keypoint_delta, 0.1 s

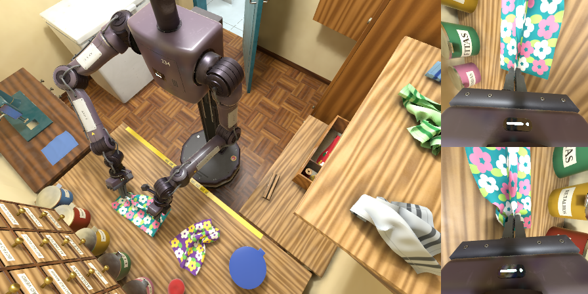R -511 998 204, -4 79 -61, -43 -56 -71, 3. L -325 975 100, -35 83 -44, 43 56 71, 3. Base. Camera 1879, -3 91 41, 100 4 0

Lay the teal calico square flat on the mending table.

R507509510500501502496495496 L507509510500500502496495496 B500500500
